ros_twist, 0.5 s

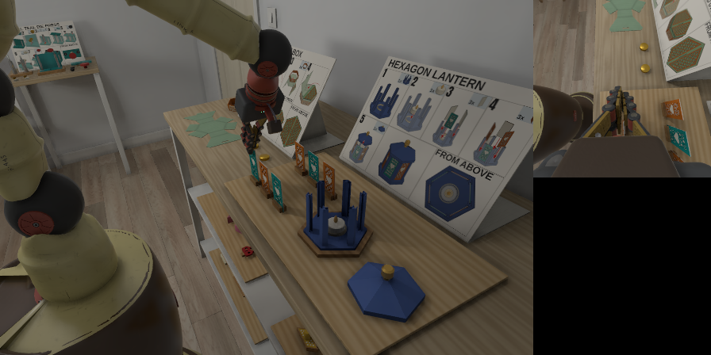R 482 9 125, 6 53 -85, 99 -11 0, 1. Camera 131 -685 496, 42 75 -52, 85 -53 -8

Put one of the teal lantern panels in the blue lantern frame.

twist: {linear: {x: 0.008, y: -0.030, z: 0.176}, angular: {x: -0.01, y: 0.00, z: -0.98}}
gripper: {position: 0.000}
